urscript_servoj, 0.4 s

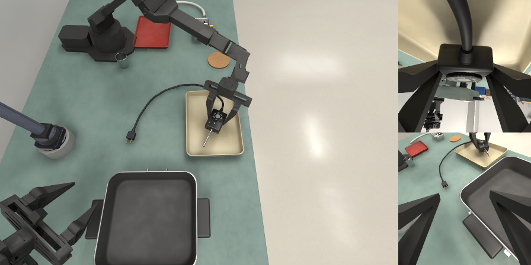R joints 61 -39 149 -1 12 -171, 215 -197 190, 42 74 -53, 83 -55 -12, 66. L joints 27 53 49 43 82 -92, 506 93 52, -30 -60 -74, 92 -38 -7, 49. Camera 460 -278 664, -1 46 -89, 100 5 1
servoj([1.0571, -0.6763, 2.5944, -0.0145, 0.2058, -2.9902]) # right
rq_move(0) # right
servoj([0.4641, 0.9174, 0.8567, 0.7477, 1.4242, -1.6045]) # left
rq_move(65) # left

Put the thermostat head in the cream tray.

servoj([0.4588, 0.9725, 0.8518, 0.7546, 1.4033, -1.6670]) # left
rq_move(79) # left
